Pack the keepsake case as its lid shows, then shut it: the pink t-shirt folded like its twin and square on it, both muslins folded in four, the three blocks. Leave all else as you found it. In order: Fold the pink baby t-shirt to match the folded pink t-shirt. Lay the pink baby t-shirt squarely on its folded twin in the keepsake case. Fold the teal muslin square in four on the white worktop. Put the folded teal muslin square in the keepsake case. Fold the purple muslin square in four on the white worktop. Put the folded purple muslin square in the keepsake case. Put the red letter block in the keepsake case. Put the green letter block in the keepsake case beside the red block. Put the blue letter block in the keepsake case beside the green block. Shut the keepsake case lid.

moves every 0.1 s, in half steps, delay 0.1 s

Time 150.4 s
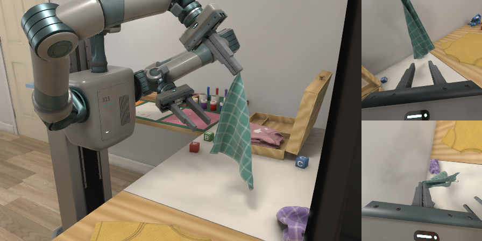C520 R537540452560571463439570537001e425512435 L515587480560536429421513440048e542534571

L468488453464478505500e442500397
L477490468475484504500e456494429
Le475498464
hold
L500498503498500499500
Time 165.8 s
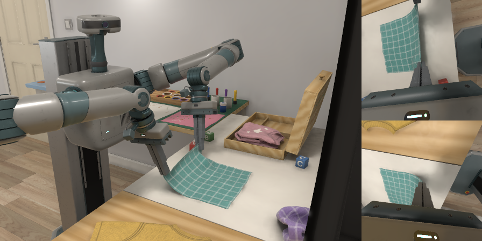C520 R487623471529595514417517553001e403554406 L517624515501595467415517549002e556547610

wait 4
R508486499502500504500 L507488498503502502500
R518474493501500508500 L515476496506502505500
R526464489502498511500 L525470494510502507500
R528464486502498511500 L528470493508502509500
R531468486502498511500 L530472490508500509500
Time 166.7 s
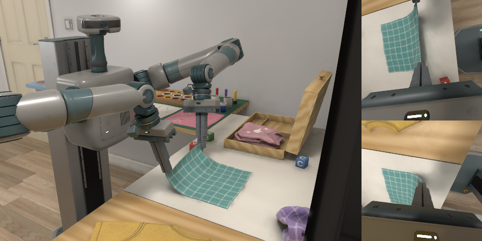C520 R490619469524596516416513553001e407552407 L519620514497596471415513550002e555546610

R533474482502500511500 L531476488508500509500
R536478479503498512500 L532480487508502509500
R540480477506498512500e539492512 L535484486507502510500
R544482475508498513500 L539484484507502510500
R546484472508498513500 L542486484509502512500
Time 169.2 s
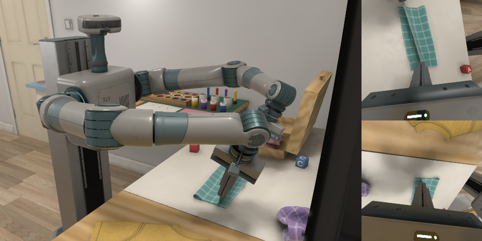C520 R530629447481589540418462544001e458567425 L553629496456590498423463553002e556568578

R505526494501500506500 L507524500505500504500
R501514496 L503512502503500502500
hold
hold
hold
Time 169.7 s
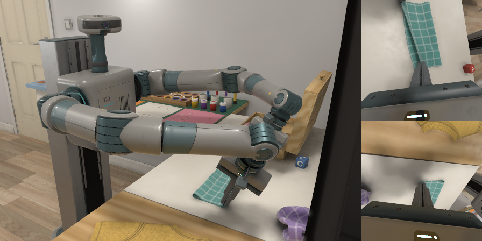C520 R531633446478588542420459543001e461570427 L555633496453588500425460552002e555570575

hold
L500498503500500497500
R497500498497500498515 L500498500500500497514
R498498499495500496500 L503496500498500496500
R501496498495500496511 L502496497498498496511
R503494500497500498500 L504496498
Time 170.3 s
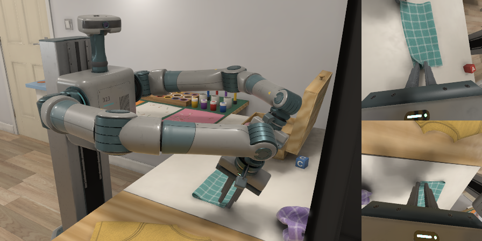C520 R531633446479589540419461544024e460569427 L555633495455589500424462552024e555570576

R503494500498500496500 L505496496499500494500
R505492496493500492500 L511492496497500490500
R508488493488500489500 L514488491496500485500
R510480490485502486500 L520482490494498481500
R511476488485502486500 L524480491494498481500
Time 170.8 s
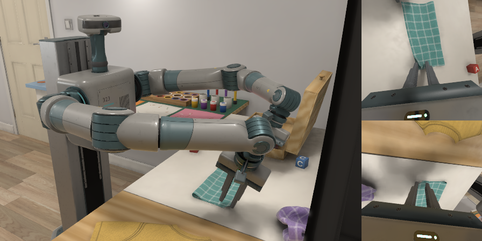C520 R533632444485592535417469546024e458566425 L558632493462592497421469553024e555567576

R510480490 L519484494495498486500
L510492497
R501498498498500499500 L503496500500500497500
R499498502 L500498500
hold
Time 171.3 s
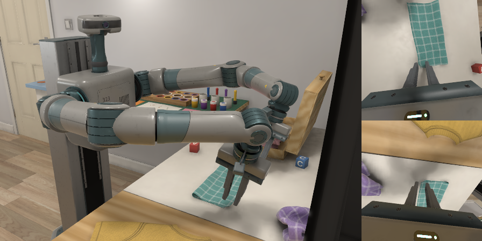C520 R534630443489594531416474548024e456564425 L561630492468594496419475553024e555565576

hold
R499498502
R499496502498498499500 L498496503500498500500
R496488502496488495500 L498482509502488494500
R494476505494478488500 L501464516504476488500
R490466507490470483500 L502452521505468484500e498446529
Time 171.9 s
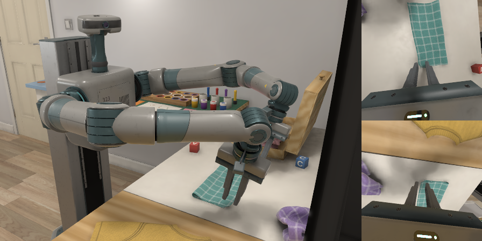C520 R534629443489595530414476545024e455562424 L561628493469595495416476549024e555562579

R490466510489466482500 L502450524506466482500e496444529
R491470508489466482500 L502452524508464483500
R491474508490466483500 L503456522508464483500
R491480508490466483500 L502460521508464483500
R488486509490464483503e480486490 L502462521508464483500
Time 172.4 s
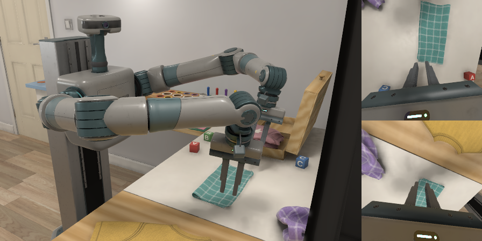C520 R532622444496598520403491523024e449558421 L561619497484598494404486524024e554550586

R487490510492462487500 L500466523507460488500
R487496510494458491500 L498470523506458492503
R487498510496456492500 L498472523504454495500
R487500510496454492500 L498472523504454498500
R487500510495454494500 L498474523504454498500
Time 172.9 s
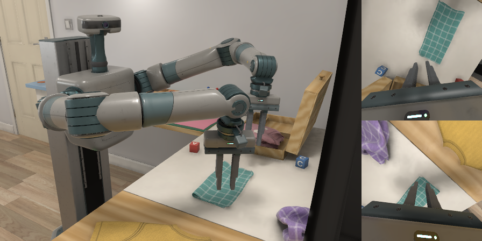C520 R530621446500599515400501493027e446557420 L562612502493600495401493493027e552542590

R488500513495454494503 L498474523504454498503
R488502513496454495500 L496474525504454498500
R488504513495454494500 L496476525504454498500
R488506513495454494500 L496478525504454498500e489472512
R486506515495454494503 L495480524504454498503
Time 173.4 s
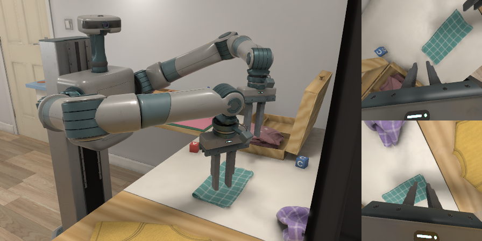C520 R528622449500599511409505459030e445558419 L561607507496600496409495459030e550536594

R485508514495454494500e495504496 L495480524504454498500
R485512514498454493500e492506494 L494482525504454498500
R485516514496454492500 L494486525504452498500
R485518516495454494503 L494488525504452498503
R485520516495454494500 L492490524504454498500
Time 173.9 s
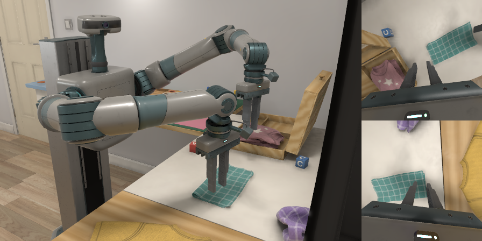C520 R525625451502600508429507430036e443559417 L560603512499600498429498429036e547530598

R485522516496456495500 L492492524504456498500
R489516512498470496500 L494494518501470498500
R492508507498484499500
hold
hold
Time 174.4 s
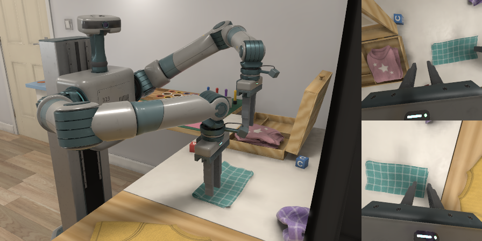C520 R523629454504600506448507415036e442561416 L559602515500600500448500415036e546528600

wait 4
L497498500
hold
hold
R500510500
R501522498498500499503
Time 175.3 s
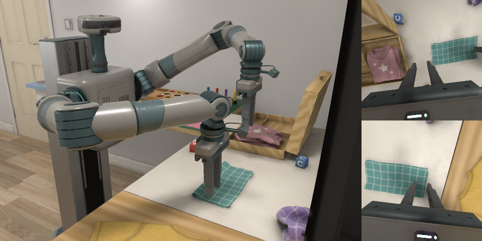C520 R523629454503600506448507415036e442561416 L559602515500600500448500415036e546528600

R502532497497500500500
R501530498
R500526500499500502500
R499522502
R499516502
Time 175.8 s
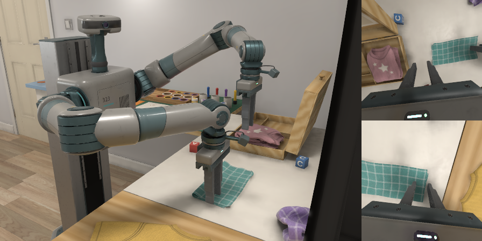C520 R523636453503600505448505415039e443565416 L559602515500600500448500415036e546528600

R499514502
hold
hold
hold
R499502502500500500495 L500498500
R499502504500500500491
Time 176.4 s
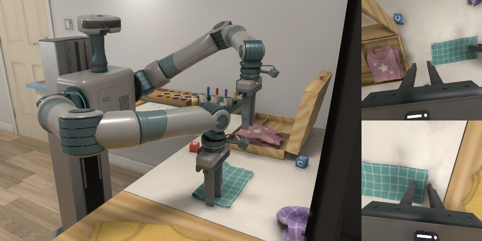C520 R523637453503600504448505415039e443565416 L559602515500600500448500415036e546528600

R502502507
R502502507500500500495
R503502510
R501502508500500500496
R501502508
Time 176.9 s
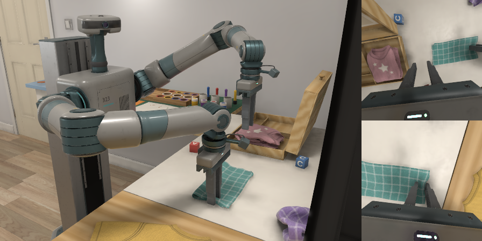C520 R524637454503600504448505415020e444565416 L559602515500600500448500415036e546528600

R502502507500500500496
R502502507
R502502507500500500492
R501502508500500500492
R501504508
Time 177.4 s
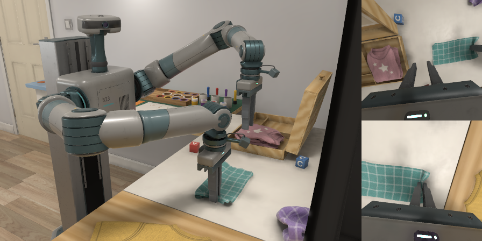C520 R525637455503600504448505415008e445565417 L559602515500600500448500415036e546528600

R503504510
hold
R502504507
hold
hold
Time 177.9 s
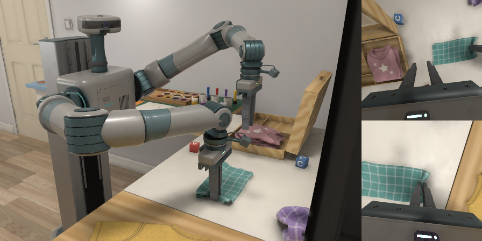C520 R525637456503600504448505415008e446565418 L559602515500600500448500415036e546528600

hold
R501480506504500498500 L501496518
R503458510505500496500 L505494536
R506440515506500495500e498476503 L509492552
R508436519505500496500e504474508 L508490559
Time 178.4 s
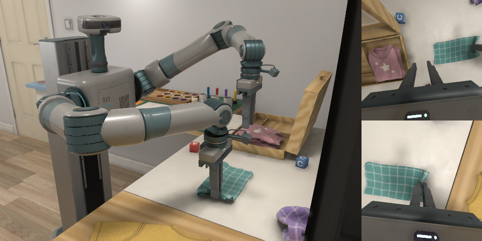C520 R526632458504600507448508415008e445563418 L560602520500600499448500415036e546528605

R512440524504500498500e514470515 L509490562
R517446530 L510492563
R521452538500500500500 L512490567e498500556
R524458545497500500500 L511490568
R526464549495500504500 L512488571
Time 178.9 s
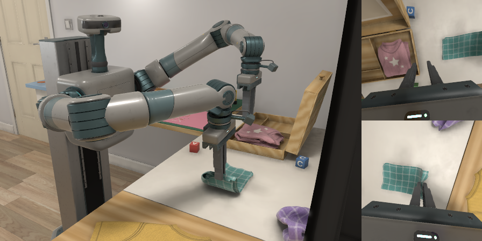C520 R530621464505600508448509415008e450557422 L563600534500600499448500415036e546527618

R529470554491500506500 L512490571
R532478557488500506500 L513488570
R531484556487500508500 L511490566
R529492552487500508500 L510490557
R527498548486500509500 L507492550
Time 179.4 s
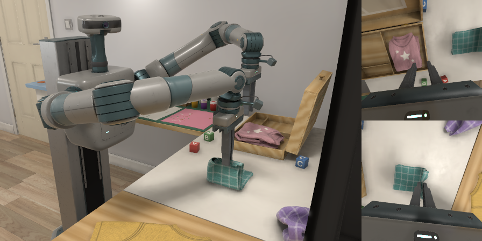C520 R537616476500600500448500415008e463552434 L566598548500600499448499415036e545529632

R525504546484498508500 L506492542
R522508544484498508500 L504494538
R522510541485500506500 L503494532e494500521
R521514538487500508500 L503494530
R522522541484500508500 L502492527
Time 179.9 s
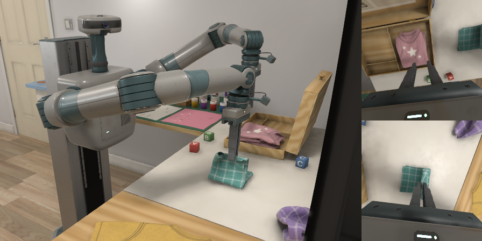C520 R543618485493599489448487415008e474550448 L568597556500600499448499415036e544530639

R522530541482500511500 L502494527
R521536538480500510500 L502496524
R518540533480500510500e549518582 L502496521
R512540524484500508500 L500496513
R507538518488500506500 L498494509
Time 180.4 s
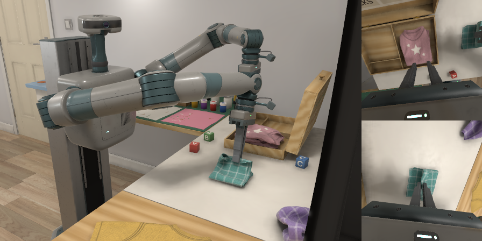C520 R547626493485596475450471418008e485554465 L569596562500600499448499415036e543531643

R504536511492500504500 L499496504
R502534507494500505500 L498496503
R499524504
hold
hold
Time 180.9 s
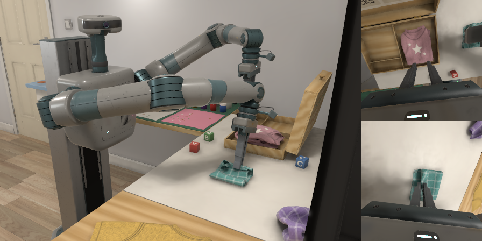C520 R548633495482594471451466420008e489558470 L569596562500600499448500415036e543532644

hold
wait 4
R497498498 L497498498
hold
hold
hold
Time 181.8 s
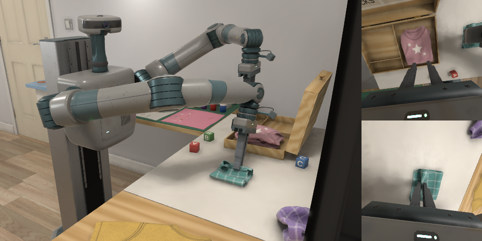C520 R548633495482594471451466420008e489558470 L569596562500600499448500415036e543531644

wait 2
R497498500489500504500
R497500500479500512500
R499500502472500517495
R499500502472500517500
R499496502480500510500
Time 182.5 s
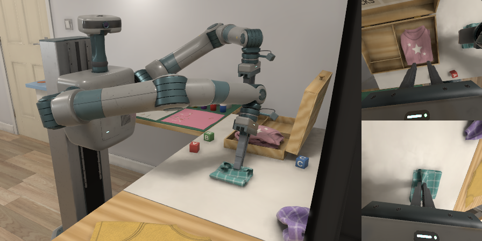C520 R548633495474587459454451425005e493560480 L569596562500600499448500415036e543532644

R498496503489500504516
R499494502
R500494503500500500512
R502494507
R503494510
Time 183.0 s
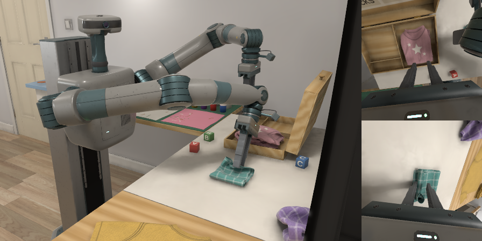C520 R549633496472585455456447428032e494561485 L569596562500600499448500415036e543531644

R505496514505500496500
R508498519510500493500
R512500524514500491500
R514502528516500489500
R512502527516500489500
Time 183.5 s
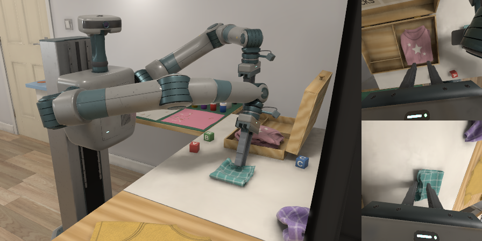C520 R551633500476589461453455424032e494560485 L569596562500600499448500415036e543531644

R509502522517500490500
R504492515518500489500
R500482510522500487500
R500466507524500485500
R499452504524500485500
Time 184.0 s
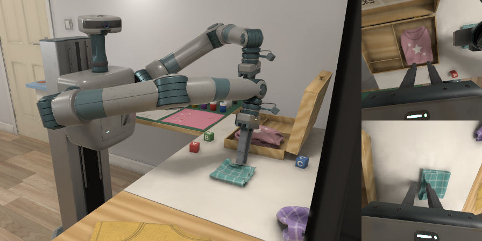C520 R553631504485595475450470419032e491558476 L569596562500600499448500415036e543531644

R496440505524500485500
R495436504522500487500
R494450501516500492500
hold
hold
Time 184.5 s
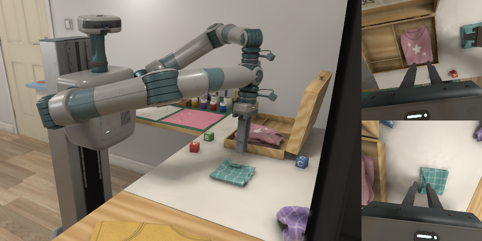C520 R553620505493599488448486415032e486552467 L569596562500600499448500415036e543532644

hold
hold
hold
R484488471504508495500 L498498493
R474478441507514490500 L498498489
R465470416511520486500e440478403 L497500480
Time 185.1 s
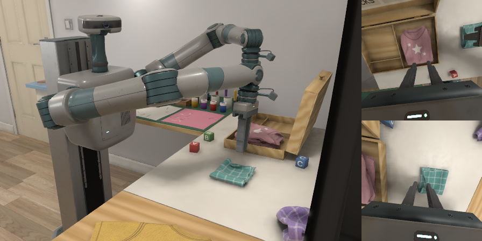C520 R552619503493599489446487417032e483551461 L569596562500600499448499415036e543531643

R461470411512520487500e434484401 L492502474
R461472411512522487500e433492405 L490506470
R466474412511522488500e431498411 L490508467
R467476410511522488500e428500416 L490508463
R467476408511522488500 L488508459
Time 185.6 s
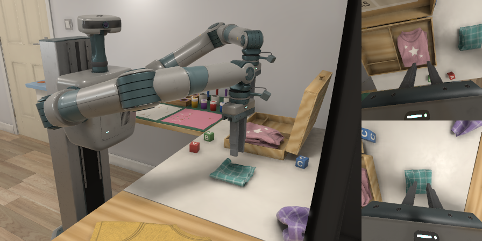C520 R545613483503600498433500426032e467549440 L568598556500600500448500415036e544530637

R465478404511524488500 L485508454
R465480399511528488500 L481510446501500498500
R466482395510532490500 L476514435
R467484388510534490500 L472518424
R466484385510534490500 L467520413501500498500e507488410
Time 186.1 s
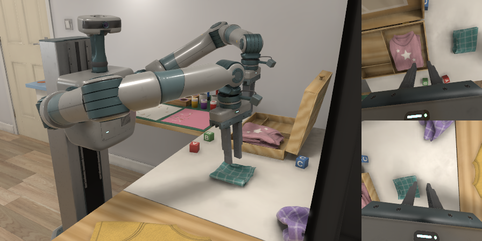C520 R538609462512599505420512441032e450550424 L565600544501600500448501415036e546529626

R467486383510532490500 L465524406e504490401
R468486386510532490500 L460524403501500498500
R473488390511532488500e430514460 L460526400
R477486398511532488500 L459528402501500498500
R479488407510534490500 L459530404
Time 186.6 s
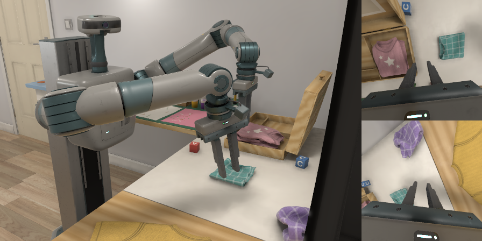C520 R531607437521597509410523464032e433553414 L557606524501600502448502415036e546527604

R485490424510534490500 L460530410
R490492437510532490500 L462532417
R496492452509528492500 L466532425501500498500
R499492462506522492500 L469532432
R501492468505518494500 L468532436501500498500e485514419
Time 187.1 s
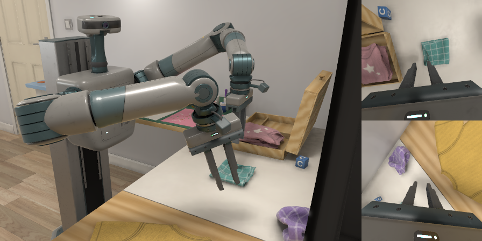C520 R529605421531595510406532488032e424556410 L549613505502600504448504415036e544530585

R500492473505516494500 L468534439501500498500
R502492477506516492500 L470534440502500497500
R501494478508516493500 L472536444
R503496480508516493500 L474538445502500497500
R505496484506516495500 L474540448
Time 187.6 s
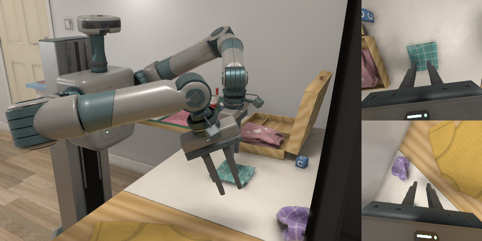C520 R529604415537592511407537501032e420557408 L542621491504600506448507415036e541534569

R504496488505516494500 L474540451501500498500
R503496492505516494500 L475538456501500498500
R502496497504512495500 L482526471
hold
hold
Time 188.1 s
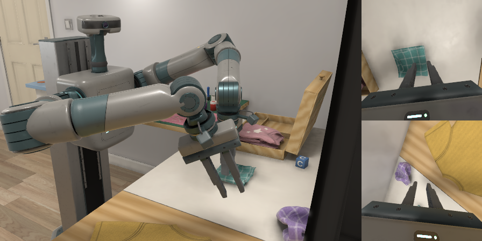C520 R530604412542590510409540513032e418558407 L537629481505600507448509415036e538538559

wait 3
L499498502
hold
R501498506 L499498504
hold
hold
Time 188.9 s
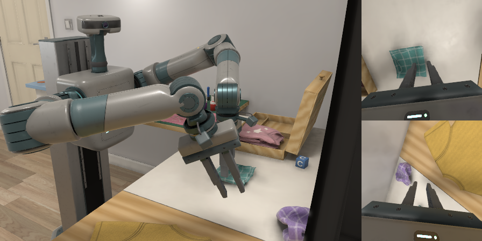C520 R530604413542590510409540513032e419558407 L537629481505600507448508415036e538538559

L500498503
L500498503
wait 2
L500508503500500500497
L500516503500500500496
L500524503
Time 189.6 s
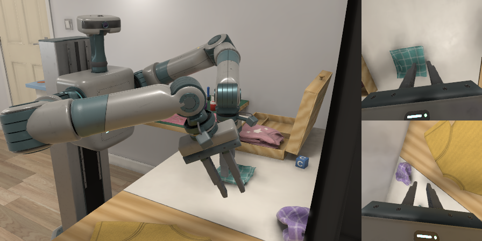C520 R531604413542590510409540513032e419558407 L538630481505600507448509415032e538539559

L500524503
L500522503
L500520503
L500518503
L499516502
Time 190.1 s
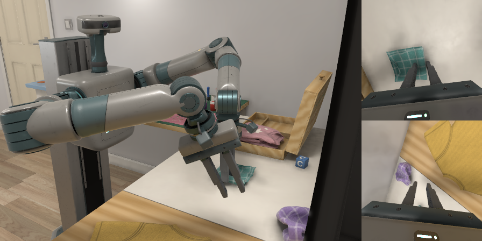C520 R531604413542590510409540513032e419558407 L538635482505600507448509415032e539542558

L499510502
hold
hold
hold
L501500506500500500496
L501500506500500500492
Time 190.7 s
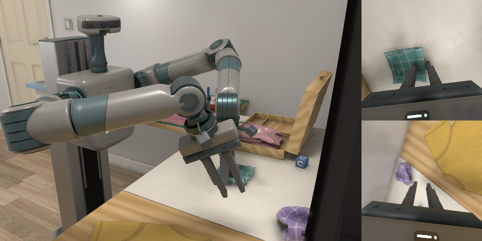C520 R531604413542590510409540513032e419558407 L538637481505600507448509415032e539543558

L502500507
L502500507500500500496
L504500508
L504500508500500500496
L504500508
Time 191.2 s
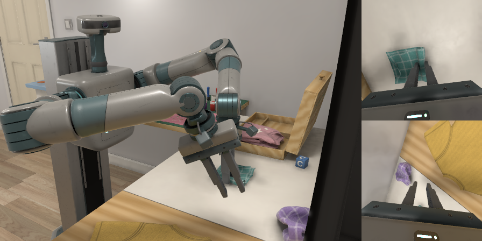C520 R531604413542590510409540513032e419558407 L538637482505600507448509415017e540542559

L503500510500500500492
L501500508500500500492
L503500510500500500494
L504500508500500500494
L504500508500500500494
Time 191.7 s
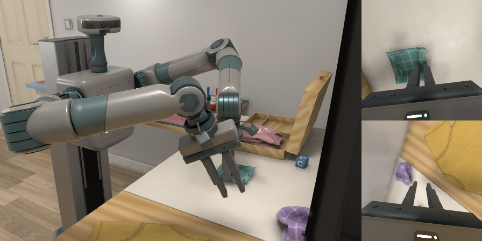C520 R531604413542590510409540513032e419558407 L539637483505600507448509415011e540542560

hold
hold
hold
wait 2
L501488506
L502472507501500498500
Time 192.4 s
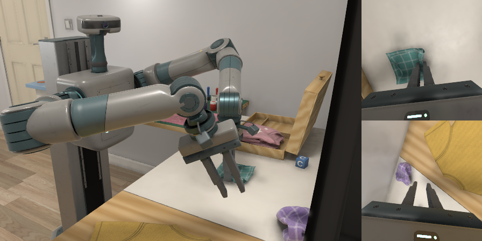C520 R531604413542590510409540513032e419558407 L539637484505600508448509415010e540542560

L503460510502500497500
L503454510504500498500
R498496503 L503454512504500498500
L506454515504500498500
L510454517504500498500
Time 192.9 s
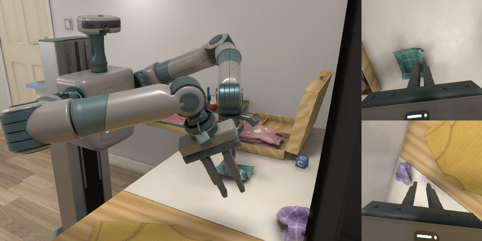C520 R531604413542590510409540513032e419558407 L540628486506599510448512415010e539537562

L510454520504500498500e490476507
L510454520504504498500
L512452524504506498500
L515450526503510500500
L518450529503510500500
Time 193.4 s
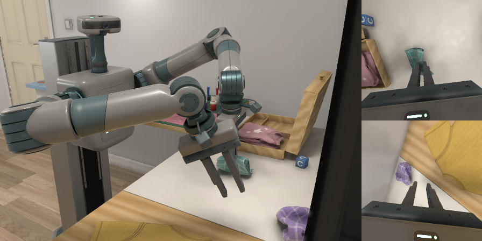C520 R530604413542590510409540513032e418558407 L543618490508599513446515417010e537531565

L522448534504512501500
L524450538504512501500
L524452541504512501500
L528454543503512500500
L529458544502516497500
